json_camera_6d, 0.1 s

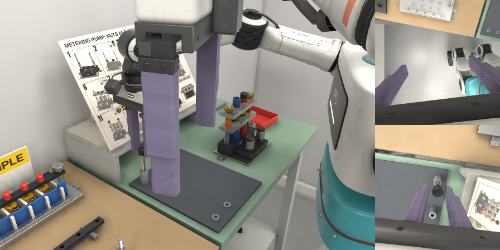R -114 59 821, -1 88 47, -80 -29 53, 33. L 2 20 354, 0 88 47, 31 -45 84, 128. Base. Camera 549, 0 -88 -47
{"right": {"position": [-0.114, 0.059, 0.821], "rotation": [-0.601, 0.371, -0.708, -0.799, -0.285, 0.529], "gripper": 0.033}, "left": {"position": [0.002, 0.020, 0.354], "rotation": [-0.952, -0.146, 0.269, 0.307, -0.448, 0.840], "gripper": 0.128}, "base": [0.000, 0.000, 0.000]}

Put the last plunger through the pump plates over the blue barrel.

{"right": {"position": [-0.114, 0.059, 0.820], "rotation": [-0.601, 0.371, -0.708, -0.799, -0.285, 0.530], "gripper": 0.000}, "left": {"position": [0.002, 0.020, 0.354], "rotation": [-0.952, -0.146, 0.269, 0.306, -0.447, 0.840], "gripper": 0.128}, "base": [0.000, 0.000, 0.000]}
